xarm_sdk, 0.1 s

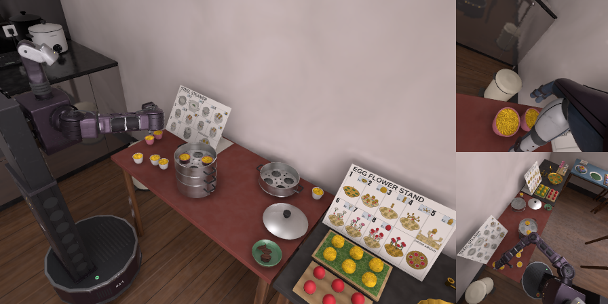R 517 20 116, 0 -1 -100, 51 86 -1, 78, tips 12 -6 105, 20 85 106, 5 84 105, -8 33 55, -18 33 50. Base. Camera -273 -1213 1044, 62 49 -61, 65 -76 4
arm.set_servo_cartesian([516.6, 19.7, 115.5, -179.5, 0.1, 149.1])
arm.set_gripper_position(828)
arm.move_thumb(12.3, -6.3, 104.5)
arm.move_index(20.2, 85.1, 105.6)
arm.move_middle(5.5, 84.5, 105.1)
arm.move_ring(-7.9, 33.4, 55.3)
arm.move_little(-17.9, 33.0, 50.0)
base.move(0.0, 0.0, 0.0)

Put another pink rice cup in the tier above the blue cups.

arm.set_servo_cartesian([518.0, 30.4, 94.8, -179.7, 0.5, 149.5])
arm.set_gripper_position(832)
arm.move_thumb(12.3, -6.3, 104.6)
arm.move_middle(5.5, 84.9, 105.2)
arm.move_ring(-7.9, 33.9, 55.0)
arm.move_little(-17.7, 32.6, 49.6)
base.move(0.0, -0.1, 0.0)
